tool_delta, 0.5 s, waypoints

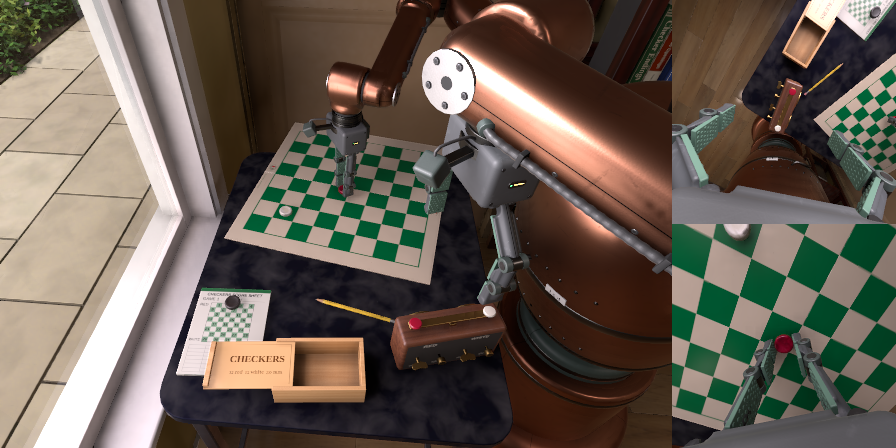R 28 702 802, 0 100 0, -41 0 91, 29. L 159 418 350, 0 100 0, -27 0 96, 138. Camera 729, 1 73 69, 100 -1 0

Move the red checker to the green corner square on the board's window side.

R500500472500500500492 L500500500
